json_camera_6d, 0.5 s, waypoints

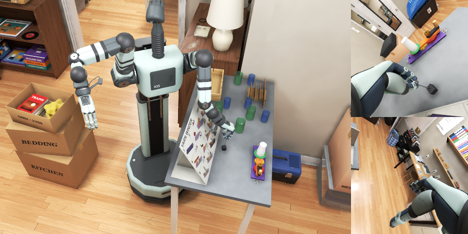R -365 8 1364, -1 71 71, 35 67 -66, 81, tips 13 -10 103, 18 89 104, 3 90 105, -11 90 102. L 284 109 1695, -1 71 70, -100 1 -3, 1, tips 13 -31 105, 20 -45 106, 5 -44 106, -8 -34 56. Base. Camera 1382, 1 -71 -71
{"right": {"position": [-0.365, 0.008, 1.364], "rotation": [0.938, -0.238, 0.253, 0.347, 0.668, -0.658], "gripper": 0.081, "thumb": [0.013, -0.010, 0.103], "index": [0.018, 0.089, 0.104], "middle": [0.003, 0.090, 0.105], "ring": [-0.011, 0.090, 0.102]}, "left": {"position": [0.284, 0.109, 1.695], "rotation": [0.030, 0.704, -0.710, -0.999, 0.012, -0.031], "gripper": 0.001, "thumb": [0.013, -0.031, 0.105], "index": [0.020, -0.045, 0.106], "middle": [0.005, -0.044, 0.106], "ring": [-0.008, -0.034, 0.056]}, "base": [0.000, 0.000, 0.000]}

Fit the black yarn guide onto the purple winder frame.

{"right": {"position": [-0.365, 0.009, 1.364], "rotation": [0.938, -0.238, 0.254, 0.347, 0.668, -0.659], "gripper": 0.081, "thumb": [0.013, -0.010, 0.103], "index": [0.018, 0.089, 0.104], "middle": [0.003, 0.090, 0.105], "ring": [-0.011, 0.090, 0.102]}, "left": {"position": [0.284, 0.099, 1.685], "rotation": [0.030, 0.704, -0.710, -0.999, 0.012, -0.031], "gripper": 0.000, "thumb": [0.015, -0.050, 0.097], "index": [0.018, -0.037, 0.102], "middle": [0.004, -0.035, 0.101], "ring": [-0.008, -0.034, 0.052]}, "base": [0.000, 0.000, 0.000]}
